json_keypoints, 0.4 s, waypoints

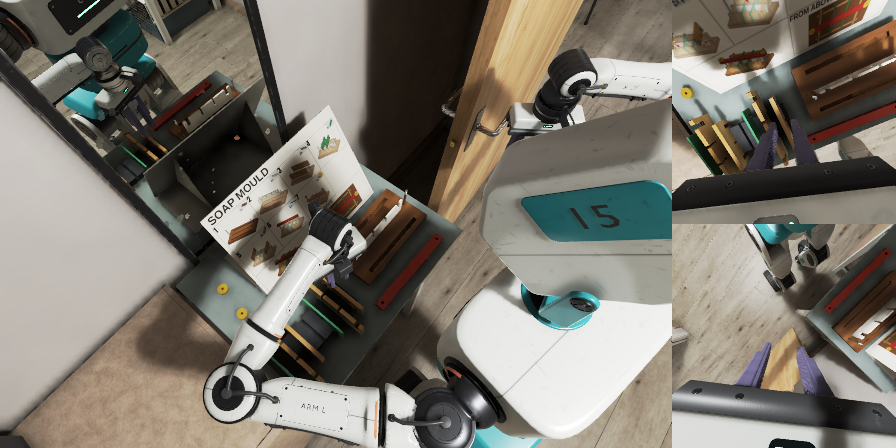R 305 -295 1086, 0 0 -100, 70 71 0, 48. L 391 175 969, 1 -1 -100, -9 -100 1, 26. Base. Camera 114 339 1856, 39 -25 -89, -62 -78 -5
{"right": {"points": [305.0, -294.9, 1205.7, 280.7, -318.8, 1085.7, 328.5, -270.5, 1085.6]}, "left": {"points": [389.2, 176.3, 1089.3, 388.5, 152.5, 969.5, 392.7, 198.4, 969.2]}, "base": [0.0, 0.0, 0.000]}

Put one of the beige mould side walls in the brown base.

{"right": {"points": [305.0, -294.7, 1205.6, 280.7, -318.9, 1085.7, 328.5, -270.6, 1085.6]}, "left": {"points": [376.2, 216.5, 1059.2, 381.2, 194.1, 939.2, 372.5, 239.4, 939.3]}, "base": [-0.3, 0.0, 0.000]}
